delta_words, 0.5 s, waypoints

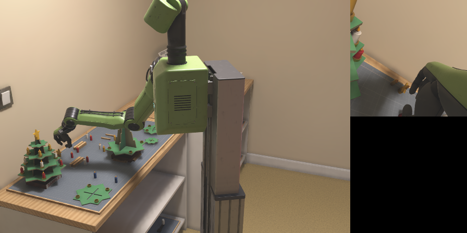R -549 851 1694, 8 98 17, -82 -3 57, 13, tips 17 27 106, 17 66 108, 6 43 74, -10 40 66. Base. Camera 949, 0 38 92, 100 1 0

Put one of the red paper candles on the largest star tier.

R right 5 up 2 away 1 tipaway 0 open 1t500500500i500500500m500500499r500500500 B498500419
